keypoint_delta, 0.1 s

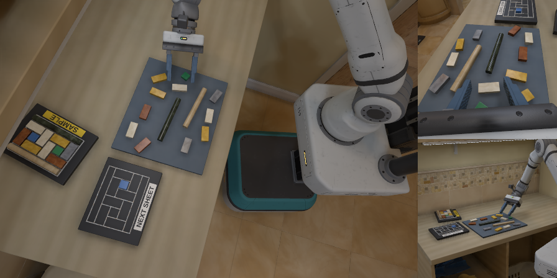R 30 677 415, 0 62 -79, -100 0 0, 57. Camera 733, 15 94 32, 99 -16 0

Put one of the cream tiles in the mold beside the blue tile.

R500502498
